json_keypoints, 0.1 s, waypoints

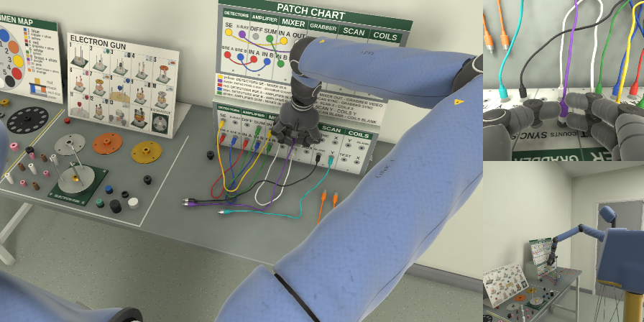R 869 -223 979, 18 5 -98, 5 100 6, 5, tips 0 -15 159, 15 11 160, -15 14 161. Base. Camera 24 -310 1843, 63 19 -75, 29 -96 0
{"arm": {"points": [848.1, -229.5, 1097.1, 868.7, -235.7, 978.5, 869.9, -211.1, 979.9], "thumb": [0.0, -14.6, 159.0], "index": [15.2, 10.8, 160.3], "middle": [-15.2, 14.3, 161.0]}, "base": [0.0, 0.0, 0.000]}

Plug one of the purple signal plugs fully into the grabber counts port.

{"arm": {"points": [855.1, -228.9, 1099.3, 875.0, -233.5, 980.6, 876.2, -213.6, 981.7], "thumb": [0.0, -10.1, 156.6], "index": [15.2, 7.7, 158.6], "middle": [-15.2, 9.0, 158.4]}, "base": [0.3, 0.0, 0.000]}
